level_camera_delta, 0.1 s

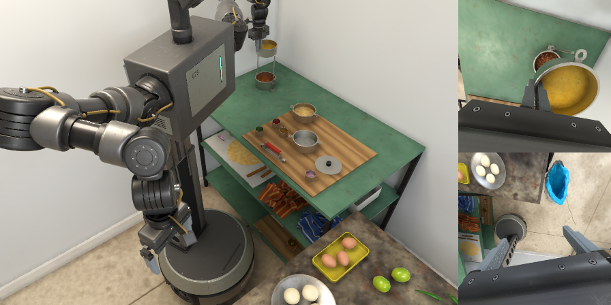R -160 698 408, 0 100 0, -52 0 -85, 110. L 126 904 1743, 0 100 0, 81 0 58, 4. Base. Camera 1163, -3 70 72, 100 4 0

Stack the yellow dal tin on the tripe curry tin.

R500500500500500500500 L500519500501500499496 B500500500
